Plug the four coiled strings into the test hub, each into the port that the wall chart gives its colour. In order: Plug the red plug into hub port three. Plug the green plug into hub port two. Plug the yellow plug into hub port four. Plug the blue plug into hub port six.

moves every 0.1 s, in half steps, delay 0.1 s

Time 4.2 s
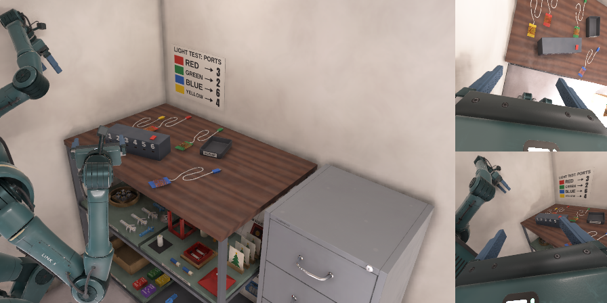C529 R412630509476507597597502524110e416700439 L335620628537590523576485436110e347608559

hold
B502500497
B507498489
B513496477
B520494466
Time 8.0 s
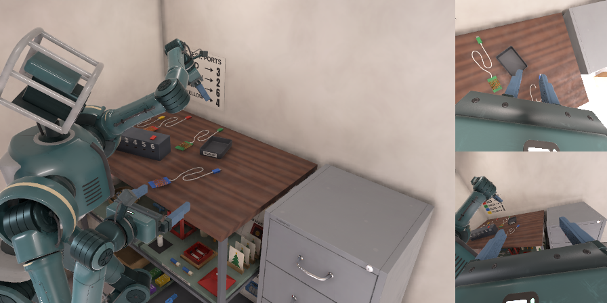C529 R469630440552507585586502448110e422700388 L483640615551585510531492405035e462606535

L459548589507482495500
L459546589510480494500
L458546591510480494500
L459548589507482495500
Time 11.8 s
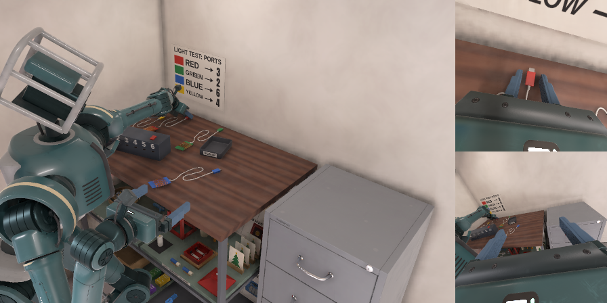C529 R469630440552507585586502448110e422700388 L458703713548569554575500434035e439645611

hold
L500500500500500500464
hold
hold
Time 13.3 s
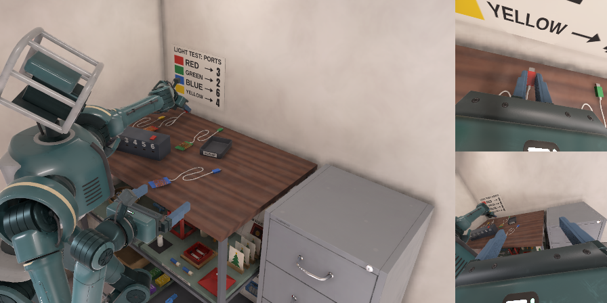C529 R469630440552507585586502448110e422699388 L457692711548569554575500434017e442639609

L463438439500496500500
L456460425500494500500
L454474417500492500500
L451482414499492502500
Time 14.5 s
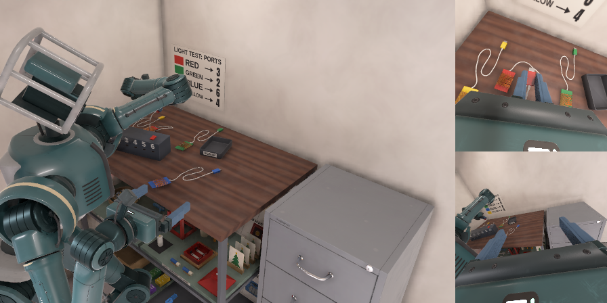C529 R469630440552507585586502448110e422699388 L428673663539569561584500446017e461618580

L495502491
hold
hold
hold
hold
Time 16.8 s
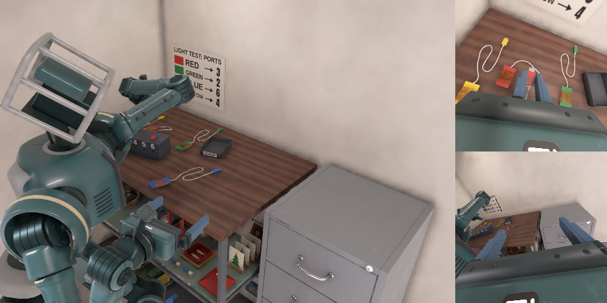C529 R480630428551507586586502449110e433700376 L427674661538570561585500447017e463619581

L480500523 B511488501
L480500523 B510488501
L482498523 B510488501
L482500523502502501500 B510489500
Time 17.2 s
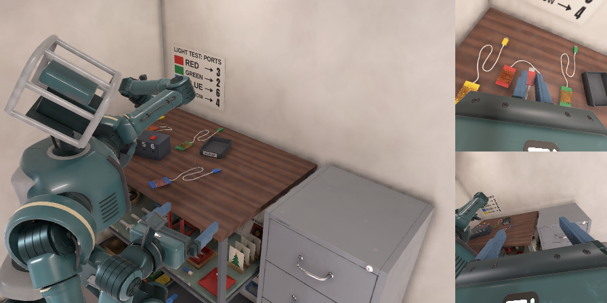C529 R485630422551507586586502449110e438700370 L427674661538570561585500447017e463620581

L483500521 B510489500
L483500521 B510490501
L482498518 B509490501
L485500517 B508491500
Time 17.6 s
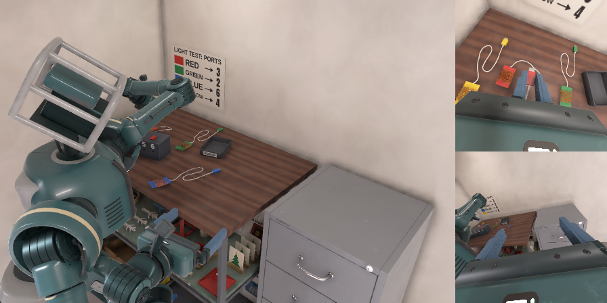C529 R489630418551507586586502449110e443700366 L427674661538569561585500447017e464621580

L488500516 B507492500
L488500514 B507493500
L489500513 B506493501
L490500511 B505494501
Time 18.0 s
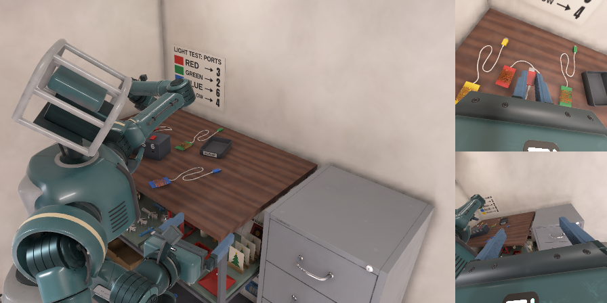C529 R493630414551507586586502449110e446700362 L428674661538569561585500447017e464622580

L491500509 B504496500
L495500506 B503497500
L498500504 B502498500
hold
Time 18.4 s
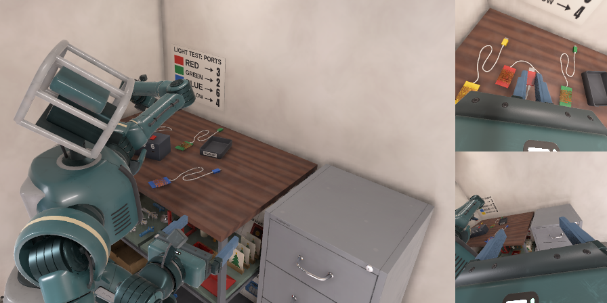C529 R495630412551507586586502449110e448700360 L428674660538569561585500447017e463622579

L499500502
hold
hold
hold
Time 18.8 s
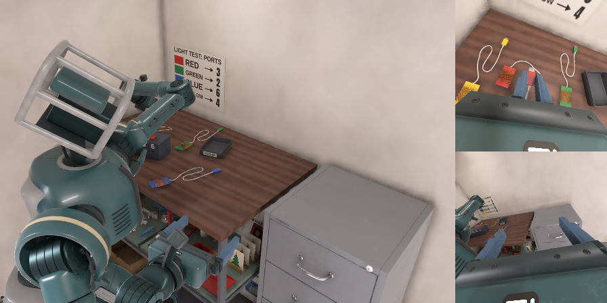C529 R495630412551507586586502449110e448700360 L428674661538569561585500447017e463622579

L494498490
L485496475500498500500
L474492454500494500500
L461488434500492500500
L453484419500492500500
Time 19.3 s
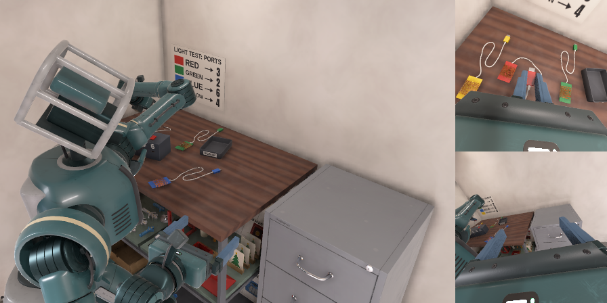C529 R495630412551507586586502449110e448700360 L424673655537569562586501449017e465621578

L446484409498492499500
L446484407498492499500
L444484406500490500500
L443490407500490500500
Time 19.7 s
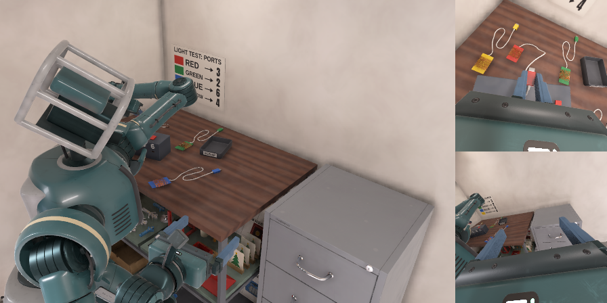C529 R495630412551507586586502449110e448700360 L413669636533569565589500455017e465619577

L446500411498492499500e472488517
L452522421498494499500e464480520
L460544436500496500500e454480522
L474566458e454482522
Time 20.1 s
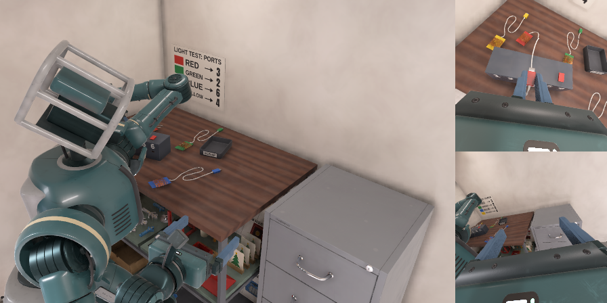C529 R495630412551507586586502449110e448700360 L401670616528569567592500461017e460617580

L486578478
L494582490497500501500
L497576496
L499558497
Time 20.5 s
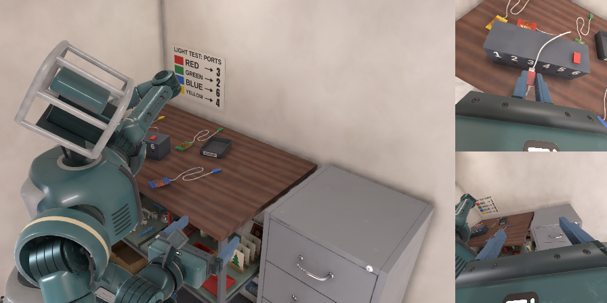C529 R495630412551507586586502449110e448700360 L398686610528569567592500461017e450617585

L498536499
L499516502
L501504503
L503500504
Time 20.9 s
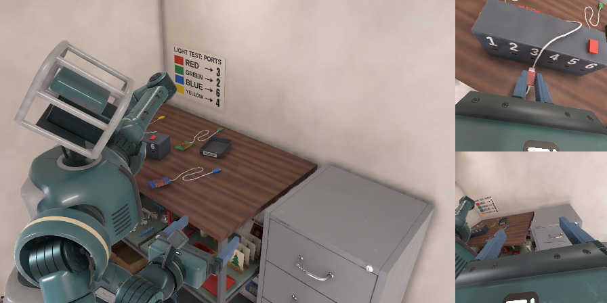C529 R495630412551507586586502449110e448700360 L397695610528569566592500461017e446619588

hold
hold
hold
hold
L490504515
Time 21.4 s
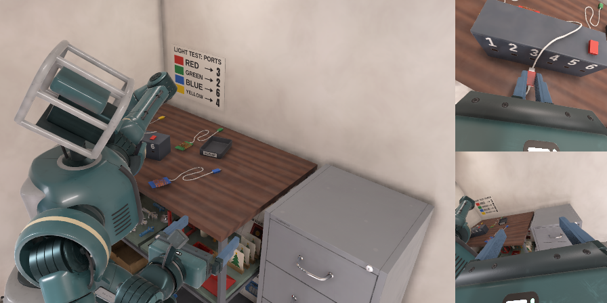C529 R495630412551507586586502449110e448700360 L398695611528570566592500461017e446619587

L481508526500502500500
L487510522
L498510513
L505508512
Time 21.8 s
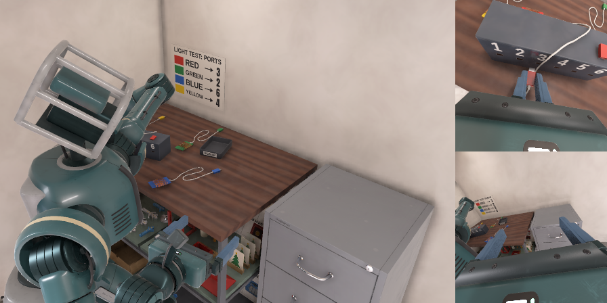C529 R495630412551507586586502449110e448700360 L395697615529570566592500460017e444621589

L507504512
L513500506
L517498497
L514496494
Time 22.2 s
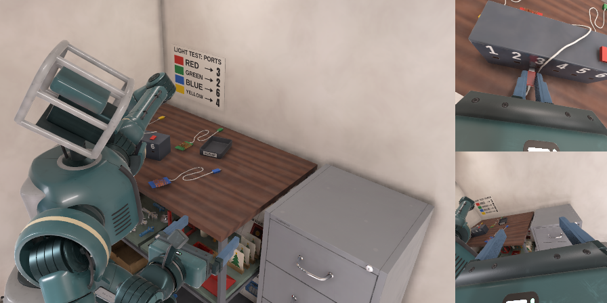C529 R495630412551507586586502449110e448700360 L398697617528570566592500461017e445620588

L509492495
L505492498
L502494501
L502498505
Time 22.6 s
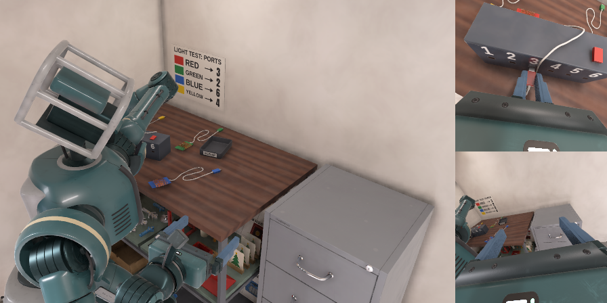C529 R495630412551507586586502449110e448700360 L399696616528570566592500461017e447618587

L504500511
L505500513
L507500517
L508500520
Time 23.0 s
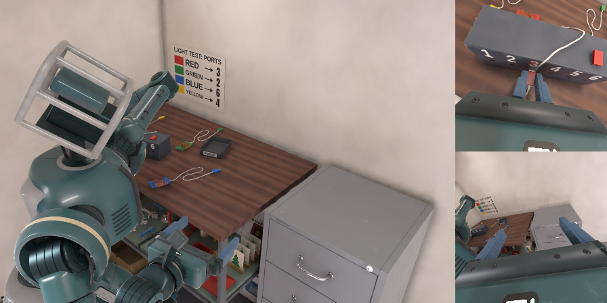C529 R495630412551506586586502449110e448700360 L400696617528570566592500461017e448618586

L511500523
L511502523
hold
L505502509
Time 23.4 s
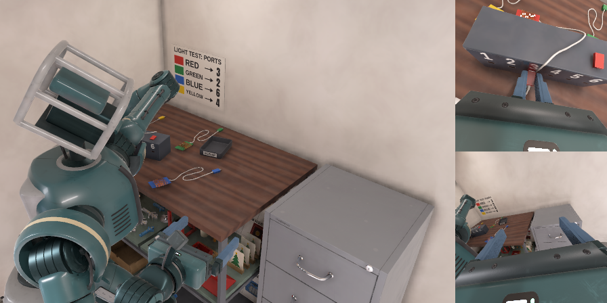C529 R495630411551506586586502449110e448700360 L400696618527571565592500461017e449617586

L500502500
L501500498
hold
hold
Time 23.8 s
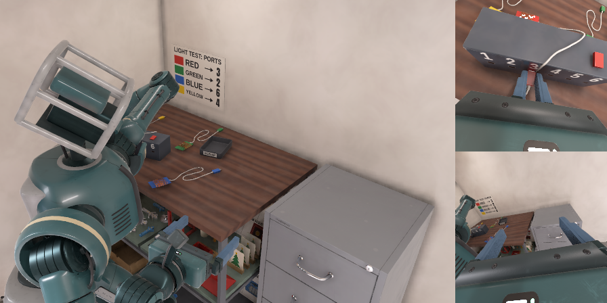C529 R495630412551507586586502449110e448700360 L400696618528570566592500461017e448618586

L501500498
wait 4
L501500498500500500513
hold
L499500497
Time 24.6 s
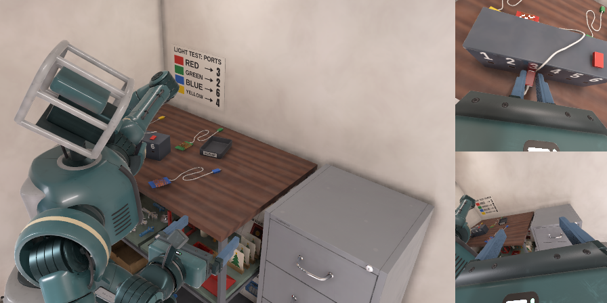C529 R495630412551507586586502449110e448700360 L400696618528569566592500461025e448618586

hold
L498494499
L499482497
L500460496
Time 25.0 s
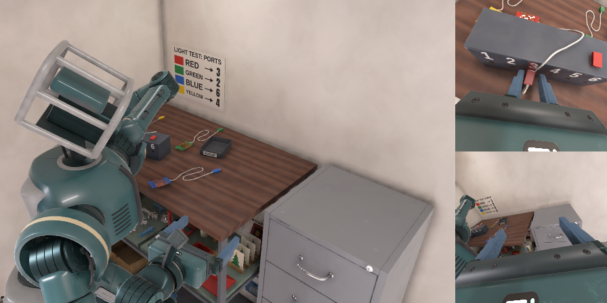C529 R495630412551507586586502449110e448700360 L400695618528570566592500461030e448617586

L500436496
L505418498
L517406502e541472462
L536414513500502500506
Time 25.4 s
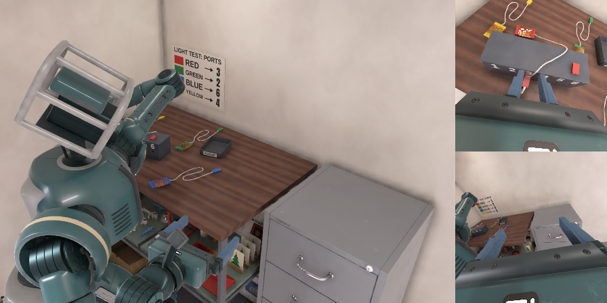C529 R495630412551507586586502449110e448700360 L401679617528570566592500461030e454614582

L557436528500504500500
L578466540500504500500
L590490548501506498500
L594506553501506498500
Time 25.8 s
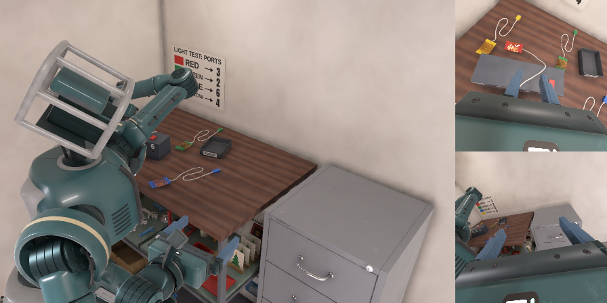C529 R495630412551507586586502449110e448700360 L415668624530570565591500458036e467609570

L593514552500506500500
L594514553500508500500
L594514553500508500500
L593514552500508500500
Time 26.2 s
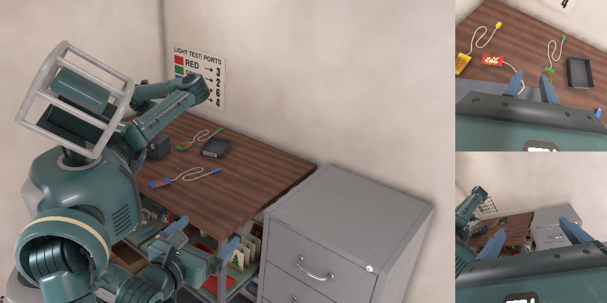C529 R495630412551507586586502449110e448700360 L436670636534570564588500453036e476611561

L593514552500506500500
L594516553500506500500e512510488
L594516553500508500500e509512495
L592514554500508500500
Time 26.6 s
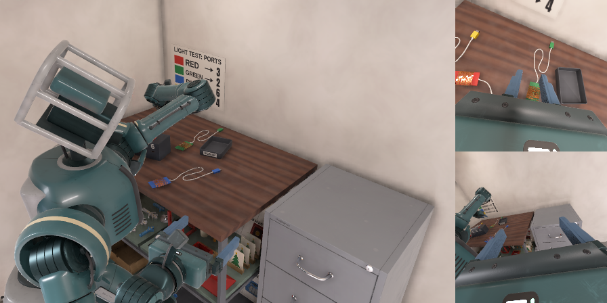C529 R495630412551507586586502449110e448699360 L457673647537570562586500449036e481614557

L592514554500508500500
L590518553501506498500
L586522551501506498500
L578534549
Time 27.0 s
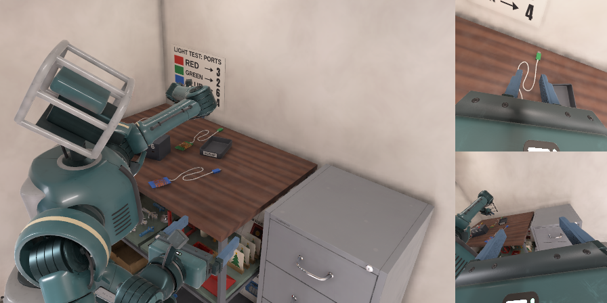C529 R495630412551507586586502449110e448700360 L477677659540570559583499444036e482620558

L562550546502502501500
L543562539
L526568533
L515562525500500500500
